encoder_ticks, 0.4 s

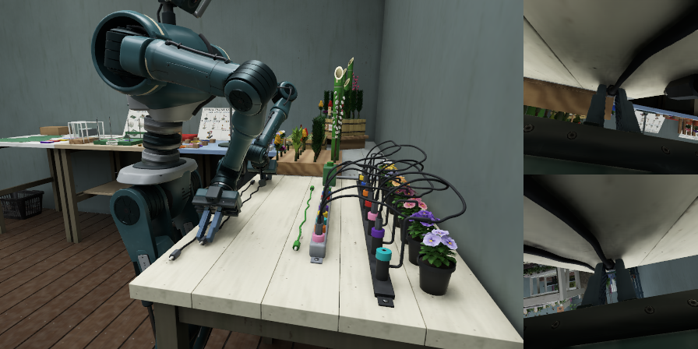R joints 78 10 -143 113 77 -96 26, 229 -253 18, -1 -81 -59, 100 -1 -1, 14. L joints 75 37 -143 120 53 -101 14, 232 367 17, 0 81 -59, -100 1 0, 14. Torso joints 492. Base. Camera 527 -896 322, -24 95 -22, 97 24 0
2934,2159,420,3336,2924,954,2348,14,2905,2473,420,3410,2649,894,2212,14,492,0,0,2048

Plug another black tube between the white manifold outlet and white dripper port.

3103,2258,526,3498,2993,934,2380,0,3086,2599,499,3557,2729,851,2191,0,492,0,0,2048
